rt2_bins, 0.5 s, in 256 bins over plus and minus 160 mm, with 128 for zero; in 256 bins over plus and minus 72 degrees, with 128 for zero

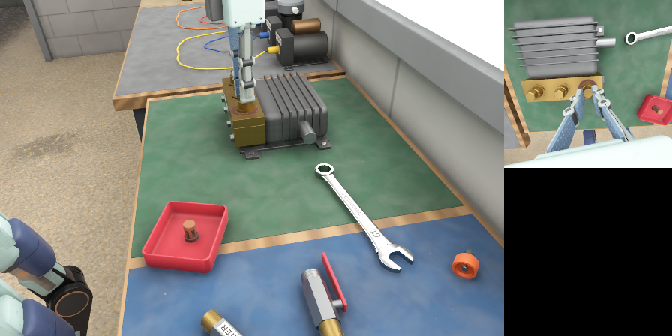R 520 -86 973, 0 0 -100, -18 -98 0, 19. Base. Camera 200 -681 1275, 39 71 -58, 86 -51 -6

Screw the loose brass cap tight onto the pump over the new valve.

0 128 128 128 129 128 128 193 128 128 128
